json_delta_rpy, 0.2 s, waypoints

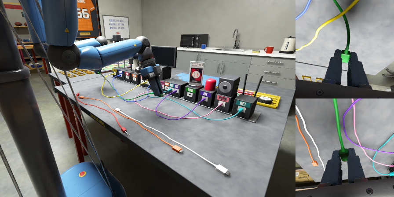R 354 -328 128, 6 -42 -91, 99 14 0, 16. L 379 283 127, -3 43 -90, -100 -6 0, 16. Base. Camera -150 -762 377, 65 65 -39, 70 -71 -1

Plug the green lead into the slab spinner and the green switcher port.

{"right": {"position": {"x": 10.7, "y": -10.7, "z": 5.5}, "rotation": {"roll": 0.0, "pitch": 0.0, "yaw": 8.0}, "grip": 0.00}, "left": {"position": {"x": 7.9, "y": -32.2, "z": 5.0}, "rotation": {"roll": -0.1, "pitch": -0.1, "yaw": -9.0}, "grip": 0.00}, "base": {"forward": 0.0, "left": -0.1, "turn_left": 0.0}}
